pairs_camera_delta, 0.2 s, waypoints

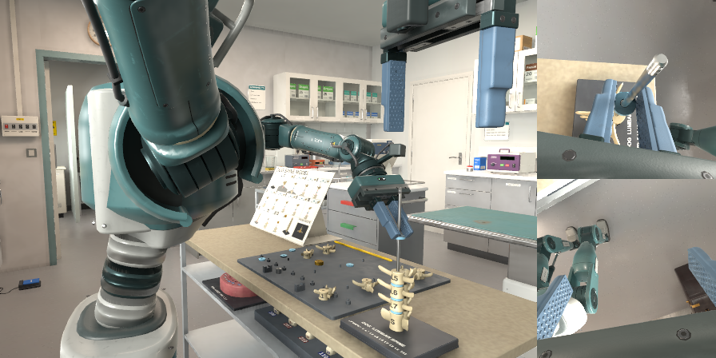R 156 -58 350, 1 100 10, 31 9 -95, 110. L 248 98 705, 25 77 -59, -94 4 -35, 20. Base. Camera 1233, -1 -100 -10

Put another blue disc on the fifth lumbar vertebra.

R: position x=+0 y=+0 z=+0 | L: position x=+0 y=+43 z=+4 rotation rx=+0.0 ry=-0.1 rz=-0.1 grip=-3 | base forward=+0 left=+0 turn_left=+0.0
